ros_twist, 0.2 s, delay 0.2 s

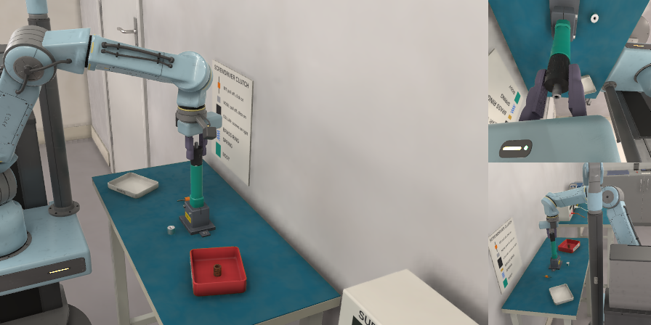R 304 453 201, -1 0 -100, 29 -96 0, 27. Base. Camera 1323 71 669, -81 42 -41, 44 90 3

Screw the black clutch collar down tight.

twist: {linear: {x: -0.023, y: 0.005, z: 0.000}, angular: {x: -0.05, y: -0.02, z: -1.90}}
gripper: {position: 0.000}
cmd_vel: {linear: {x: 0.000, y: 0.000}, angular: {z: 0.00}}
